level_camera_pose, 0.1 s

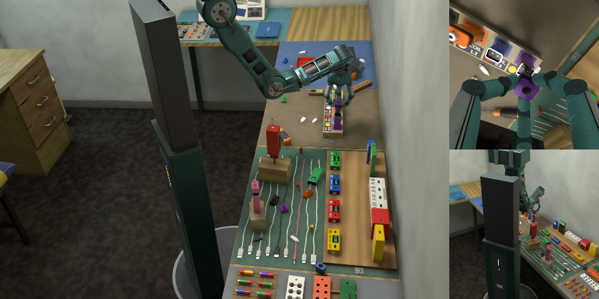R 340 999 1539, 0 100 0, -19 0 -98, 23, tips 0 -17 151, 18 11 152, -18 11 152. Base. Camera 1148, -6 61 79, 99 10 0
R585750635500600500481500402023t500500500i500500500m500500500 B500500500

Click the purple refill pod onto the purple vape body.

R585752635500600499480499402009t500512494i481491491m519491490
